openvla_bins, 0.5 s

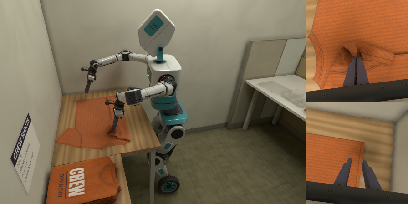R -594 -101 1842, -38 84 38, -29 -50 81, 34. L -284 185 1509, -26 86 44, -29 -50 81, 3. Base. Camera 1771, 2 -85 -52

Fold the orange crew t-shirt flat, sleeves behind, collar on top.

128 128 128 128 128 128 67 110 112 112 136 143 104 0 128 128 128
